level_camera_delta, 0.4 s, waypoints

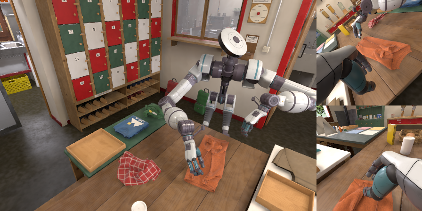R 255 813 685, 52 81 -29, -45 -3 -89, 34, tips 21 31 153, 30 85 155, 5 85 155. L 617 755 955, 0 100 1, 82 0 57, 34, tips 21 -31 153, 29 -85 155, 6 -85 154. Base. Camera 902, 1 51 86, 100 -2 0

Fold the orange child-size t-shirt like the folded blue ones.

R525473646511478539501t500499500i500500500m500500500 L460507510500500500500t500500500i500500500m500500500 B500500500
